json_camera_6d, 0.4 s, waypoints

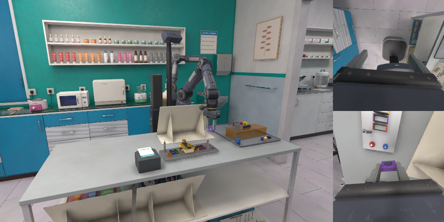R 303 109 1248, 2 97 23, -55 -18 82, 39. L 420 -341 2056, 1 97 23, 26 22 -94, 110. Base. Camera 537, -1 -97 -23
{"right": {"position": [0.303, 0.109, 1.248], "rotation": [-0.835, 0.139, -0.532, -0.550, -0.181, 0.816], "gripper": 0.039}, "left": {"position": [0.420, -0.341, 2.056], "rotation": [0.965, -0.072, 0.252, 0.261, 0.222, -0.939], "gripper": 0.110}, "base": [0.000, 0.000, 0.000]}

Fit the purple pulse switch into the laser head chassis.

{"right": {"position": [0.228, 0.145, 1.189], "rotation": [-0.915, 0.100, -0.390, -0.402, -0.199, 0.894], "gripper": 0.033}, "left": {"position": [0.420, -0.341, 2.056], "rotation": [0.965, -0.073, 0.251, 0.261, 0.221, -0.940], "gripper": 0.110}, "base": [0.000, 0.000, 0.000]}
